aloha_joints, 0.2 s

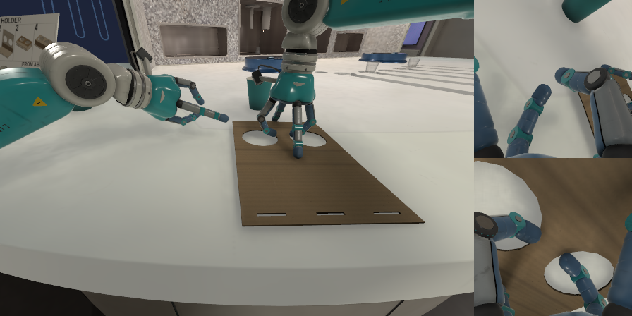R joints 78 30 -72 71 -94 84 -37, 528 -100 958, -3 6 -100, 4 -100 -6, 27, tips 0 -23 111, 92 0 112, 0 18 111, -89 0 115. L joints 35 30 -33 100 -144 44 7, 588 90 1003, 71 -57 -41, 27 -32 91, 11, tips 0 12 123, 95 0 110, 0 -12 123, -95 0 110. Torso joints 509. Base. Head 0 31. Camera 166 0 1125, 85 0 -52, 0 -100 0
[0.616, 0.524, -0.579, 1.748, -2.520, 0.760, 0.114, 0.08, 0.000, 0.012, 0.123, 0.095, 0.000, 0.110, 0.000, -0.012, 0.123, -0.095, 0.000, 0.110, 1.357, 0.518, -1.254, 1.237, -1.641, 1.464, -0.652, 0.22, 0.000, -0.023, 0.111, 0.092, 0.000, 0.112, 0.000, 0.018, 0.111, -0.089, 0.000, 0.115, 0.509, 0.000, 0.000, 0.000, 0.001, 0.549]

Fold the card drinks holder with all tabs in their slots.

[0.606, 0.518, -0.586, 1.734, -2.527, 0.741, 0.105, 0.08, 0.000, 0.012, 0.123, 0.097, 0.000, 0.108, 0.000, -0.012, 0.123, -0.097, 0.000, 0.108, 1.350, 0.536, -1.238, 1.253, -1.630, 1.455, -0.659, 0.10, 0.000, -0.019, 0.109, 0.087, 0.000, 0.116, 0.000, 0.013, 0.108, -0.086, 0.000, 0.117, 0.509, 0.000, 0.000, 0.000, -0.001, 0.547]
